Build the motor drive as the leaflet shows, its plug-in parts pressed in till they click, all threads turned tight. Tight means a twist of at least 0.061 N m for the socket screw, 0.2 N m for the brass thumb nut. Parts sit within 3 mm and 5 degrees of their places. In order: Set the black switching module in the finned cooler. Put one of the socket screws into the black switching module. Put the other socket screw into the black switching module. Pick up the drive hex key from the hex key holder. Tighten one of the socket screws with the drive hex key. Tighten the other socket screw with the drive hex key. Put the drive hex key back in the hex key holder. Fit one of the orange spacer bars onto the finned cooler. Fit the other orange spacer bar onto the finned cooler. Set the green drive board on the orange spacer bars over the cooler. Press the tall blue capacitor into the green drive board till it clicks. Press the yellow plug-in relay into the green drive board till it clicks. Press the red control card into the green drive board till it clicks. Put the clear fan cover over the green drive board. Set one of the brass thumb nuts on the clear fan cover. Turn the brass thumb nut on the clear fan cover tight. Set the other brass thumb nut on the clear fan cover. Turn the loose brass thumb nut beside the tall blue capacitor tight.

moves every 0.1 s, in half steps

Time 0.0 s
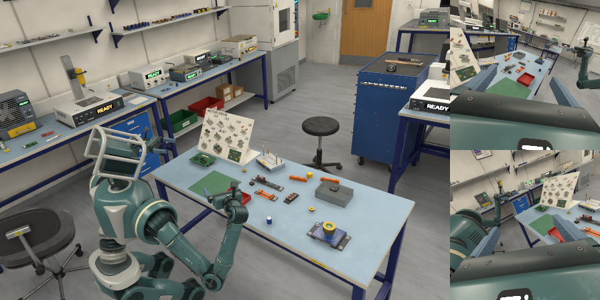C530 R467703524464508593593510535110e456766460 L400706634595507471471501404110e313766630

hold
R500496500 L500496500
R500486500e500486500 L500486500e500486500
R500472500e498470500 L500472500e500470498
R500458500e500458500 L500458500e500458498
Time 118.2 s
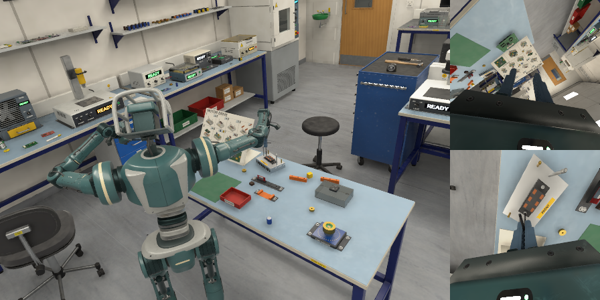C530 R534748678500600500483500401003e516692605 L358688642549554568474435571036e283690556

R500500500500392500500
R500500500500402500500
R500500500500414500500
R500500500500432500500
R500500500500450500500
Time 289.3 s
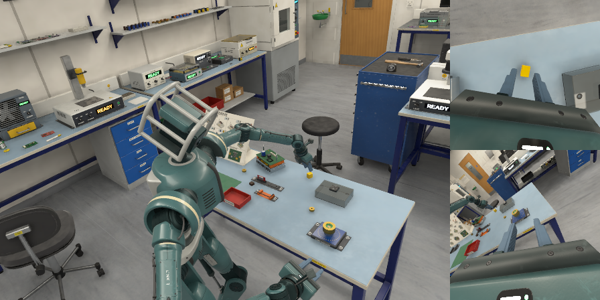C530 R546719427564531570562533429036e439697368 L589762626533593515542500409034e500689616

L508546500
L508542502500496500500
L506534501
L504526501
L504516503
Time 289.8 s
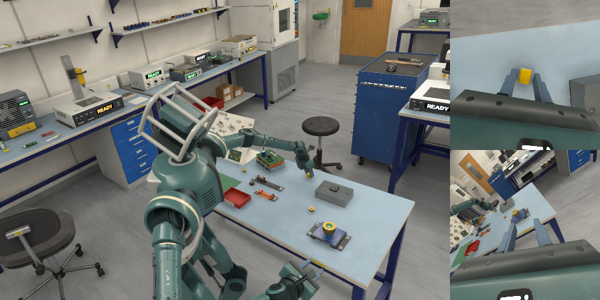C530 R546719427564531570562533429036e439697368 L591771626532594516545500411034e503695612

L502506500
hold
hold
L500500500502500500466
hold
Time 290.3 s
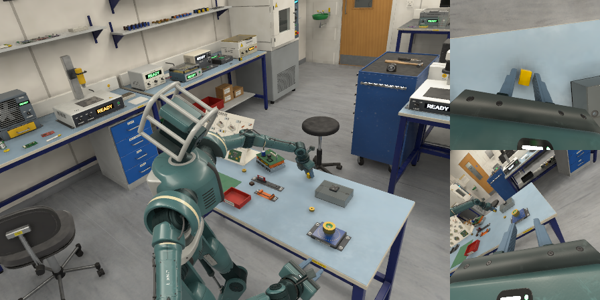C530 R546719427564531570562533429036e438697368 L591773626532593516545501411030e504695611

L500500500
hold
hold
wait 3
L500478500
L497456504500498500500
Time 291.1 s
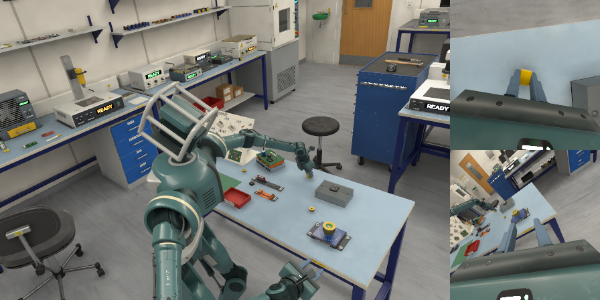C530 R546719427564531570562533429036e438697368 L591771626531593516545501411020e504695612

L487440512500486498500e480462527
L472440519500474500500
L455444530500462500500
L445448538498452500500
L440450543500446500500
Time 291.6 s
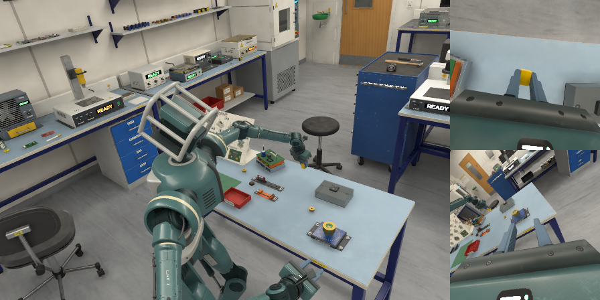C530 R546719427564531570562533429036e439697368 L583757632527593524566500425020e496685620

L438450542500446500500
L438450542500446500500
L436450542500446500500
L439448540500446502500
L439448540500446502500
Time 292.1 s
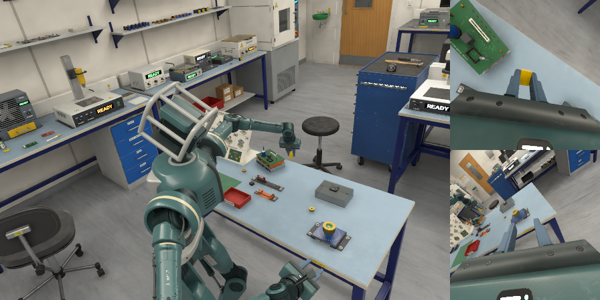C530 R546719427564531570562533429036e439697368 L566743643513593534594500465020e486676625

L437450540500444500500
L437450540500446500500
L437450540500446500500
L437450538500446502500
L437450538502446502500
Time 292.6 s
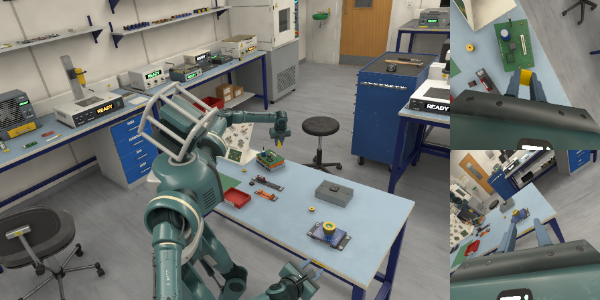C530 R546719427564531570562533429036e439697368 L550730653495594535599500514020e478670628

L439458536502448500500
L449498530502456500500
L460542524500466500500
L477582514500480500500
L491600506500492500500
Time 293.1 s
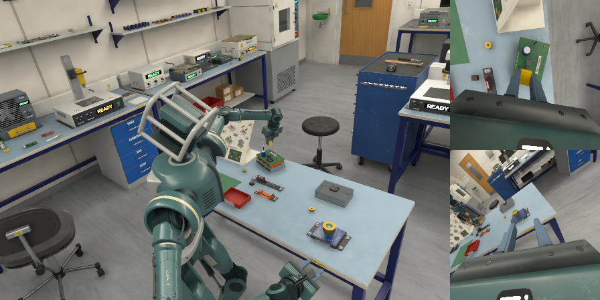C530 R546719427564531570562533429036e438697368 L538734661483593532588500547020e475668628

L498598500
L500582498
L500558498
L500538500
L500518500
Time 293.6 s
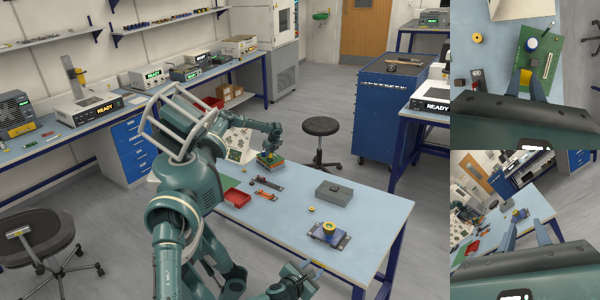C530 R546719427564531570562533429036e438697368 L538752660483593532588500548020e480673627

L500506500
hold
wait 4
L500508498498500500500
L500516498
L500520498
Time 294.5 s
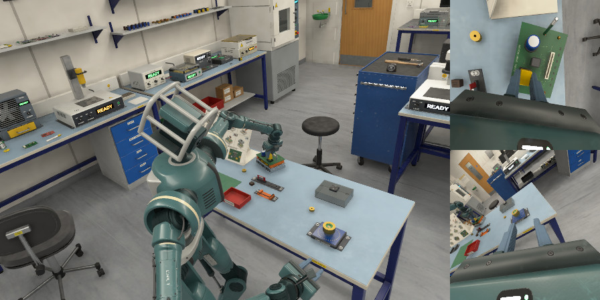C530 R546719427564531570562533429036e438697368 L538755660483594531588500547020e481673627

L500516498
hold
L500506500
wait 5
L500512502
L498520502
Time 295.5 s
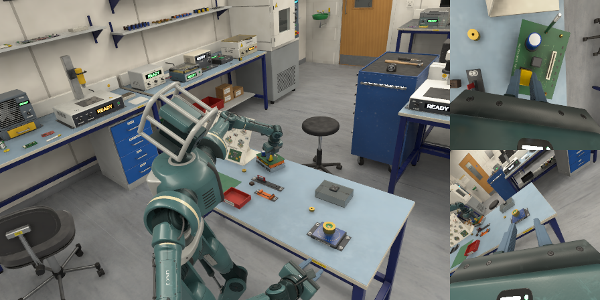C530 R546719426564531570562533429036e439697368 L538757660483594531588500548020e481674627

L497526504498500500500
L497532504
L497536504
L497542505
hold
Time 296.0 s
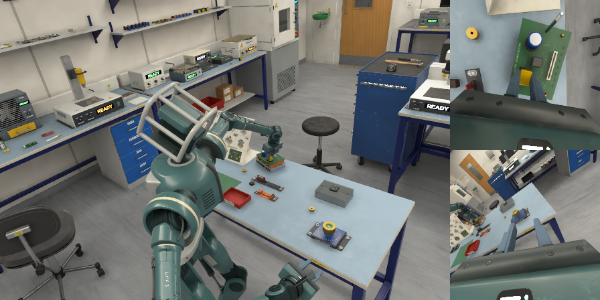C530 R546720426565531570562533429036e438697368 L538758660484594531588499548020e482675627

hold
hold
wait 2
L497522504
L500508502500500500500
L500500500
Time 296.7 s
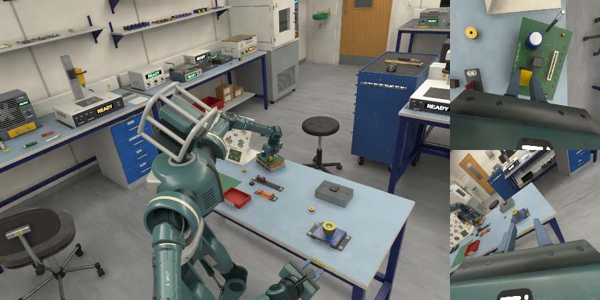C530 R546720426564531570562533429036e439698368 L538758660484594530588500548020e482675627

L500494500
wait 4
L500498500
hold
hold
hold
L500502500
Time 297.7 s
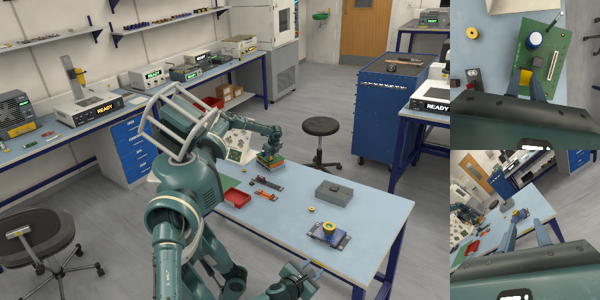C530 R546719427564531570562533428036e438697368 L538758660484594530588500548020e481674627

L500504500500500500510
L500504500500500500507
hold
hold
L500498500
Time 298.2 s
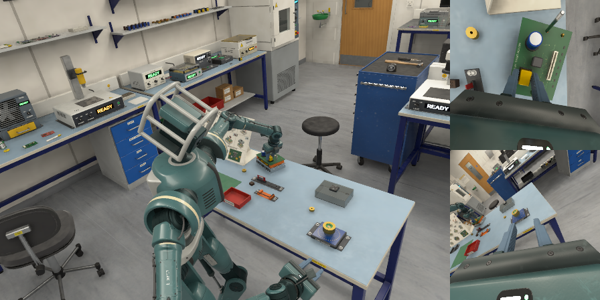C530 R546719427564531570562533429036e438697368 L538758660484594530588500548027e481674627

L501486496
L503468495
L506458491
L506456491
L504464493
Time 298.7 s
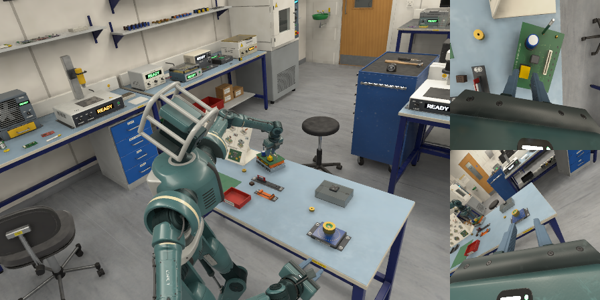C530 R546719427564531570562533429036e438697368 L539749658484594530588499548027e479672627

L503474495
hold
L500496500
L500500500
hold
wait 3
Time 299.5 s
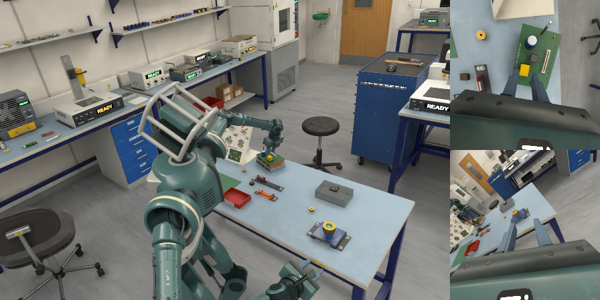C530 R546719427564531570562533429036e438697368 L539747658484594530588500548027e479671628

L491506482505494505500
L482514459512488509500
L471524435520482514500
L460528418525478519500
L458532408526474522500
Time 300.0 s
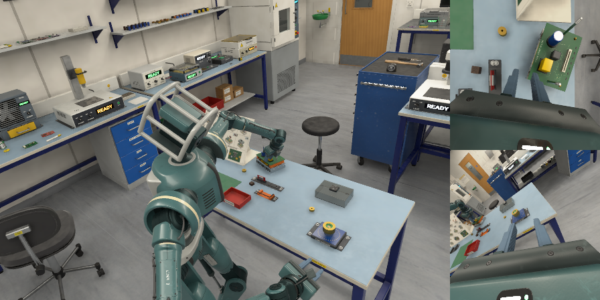C530 R546719427564531570562533428036e438697368 L534751646471587539581501558027e481673627

L457530410526474522500
L463526421523476519500
L471520435518482514500e536532483
L479514453512486511500e530518486
L486508470509492506500e520512490
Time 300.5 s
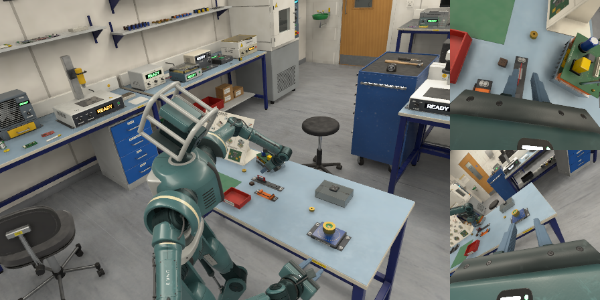C530 R546719427564531570562533428036e438697368 L525757627451574547569500572027e489682623

L493506486504496503500e507510495
hold
L500500500
L500500500500500500500
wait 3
L495518505
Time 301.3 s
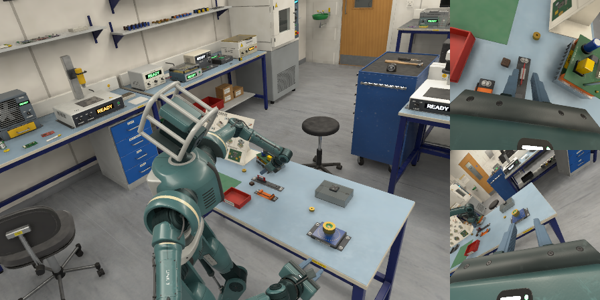C530 R546719427564531570562533429036e438697368 L524758625449572547568500573027e490683623

L488534508
L483542511
L485540511
L488532510
L490526508
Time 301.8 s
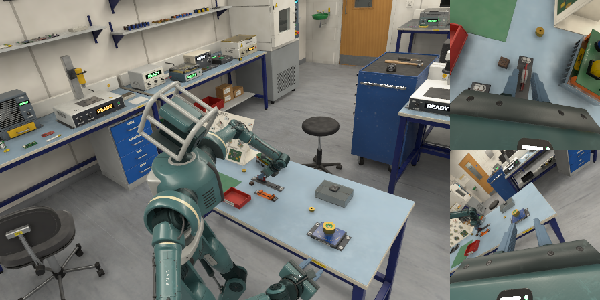C530 R546719427564531570562533429036e438697368 L521767627449572547568500573027e490686622

L495514505
hold
hold
L500500500500500500473
hold
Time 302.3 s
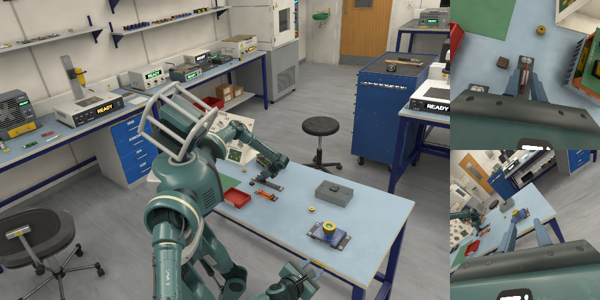C530 R546719427564531570562533429036e438697368 L520769628449572547568500573023e490686622

hold
hold
hold
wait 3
L500486500
L500472500
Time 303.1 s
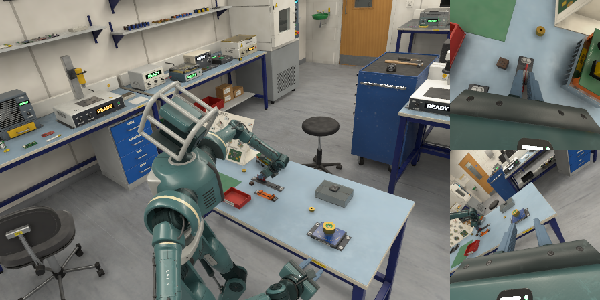C530 R546719427564531570562533428036e438697368 L520768628449572547568500574011e490686622

L502456500
L505446505500502500500
L517440528500508500500
L528438553500516500500
L538440571500524500500
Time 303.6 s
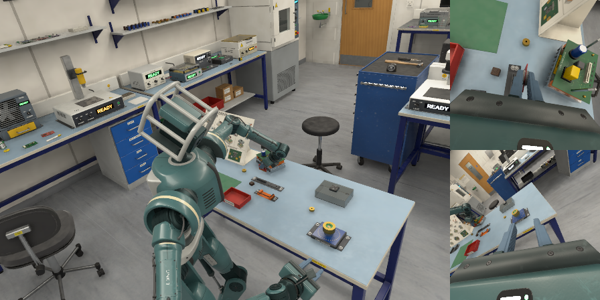C530 R546719427564531570562533429036e438697368 L524753635453572551574500568011e486679625

L545446581500528500500
L550458586500530500500
L551466590500528500500
L552476593500522500500
L552484593500516498500
